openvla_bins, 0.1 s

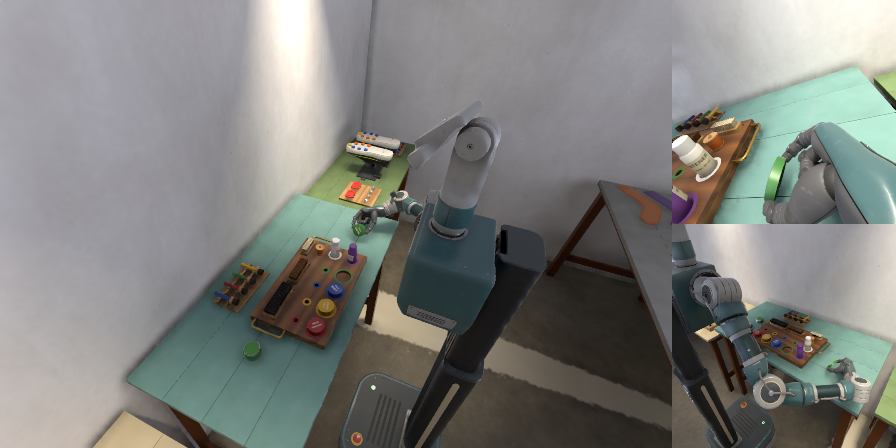R 105 20 1389, -48 84 -23, -84 -37 39, 33, tips 15 14 124, 15 78 125, 6 45 63, -10 43 55, -22 42 51. Base. Camera 1754, 3 -76 -64

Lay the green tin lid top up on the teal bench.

128 131 131 128 128 128 46 128 128 128 128 128 128 128 128 128 128 128 128 128 128 128 128 128 128
